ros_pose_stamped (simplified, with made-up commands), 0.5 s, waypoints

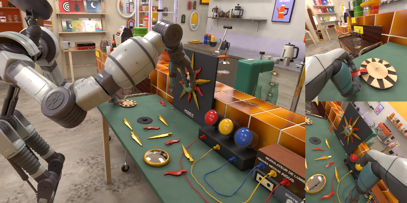R 811 -414 406, 7 -14 -99, 69 73 -5, 119, tips 21 -14 152, 30 130 154, 6 130 155. L 508 370 22, 43 8 -90, 4 -100 -7, 9, tips 25 -36 133, 26 -77 136, 9 -55 81. Base. Camera 572 -1304 707, 12 92 -38, 99 -12 2
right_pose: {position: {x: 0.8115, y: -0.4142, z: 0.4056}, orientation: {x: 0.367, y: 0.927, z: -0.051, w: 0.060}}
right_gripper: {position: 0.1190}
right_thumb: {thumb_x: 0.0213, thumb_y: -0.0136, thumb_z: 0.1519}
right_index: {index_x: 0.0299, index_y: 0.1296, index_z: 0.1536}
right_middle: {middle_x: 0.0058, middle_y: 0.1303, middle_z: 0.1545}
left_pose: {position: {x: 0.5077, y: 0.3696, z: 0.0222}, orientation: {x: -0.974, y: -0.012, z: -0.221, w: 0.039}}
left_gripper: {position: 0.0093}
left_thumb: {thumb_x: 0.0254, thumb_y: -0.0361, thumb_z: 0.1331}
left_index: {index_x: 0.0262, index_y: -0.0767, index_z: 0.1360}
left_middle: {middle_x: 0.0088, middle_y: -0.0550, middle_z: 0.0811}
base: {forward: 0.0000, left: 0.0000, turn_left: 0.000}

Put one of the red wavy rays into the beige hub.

right_pose: {position: {x: 0.8118, y: -0.4143, z: 0.4057}, orientation: {x: 0.367, y: 0.927, z: -0.051, w: 0.060}}
right_thumb: {thumb_x: 0.0212, thumb_y: -0.0135, thumb_z: 0.1519}
right_index: {index_x: 0.0300, index_y: 0.1295, index_z: 0.1536}
left_pose: {position: {x: 0.5077, y: 0.3696, z: 0.0202}, orientation: {x: -0.974, y: -0.013, z: -0.223, w: 0.041}}
left_gripper: {position: 0.0000}
left_thumb: {thumb_x: 0.0256, thumb_y: -0.0405, thumb_z: 0.1317}
left_index: {index_x: 0.0273, index_y: -0.0728, index_z: 0.1341}
left_middle: {middle_x: 0.0088, middle_y: -0.0550, middle_z: 0.0807}
base: {forward: 0.0000, left: 0.0003, turn_left: 0.000}
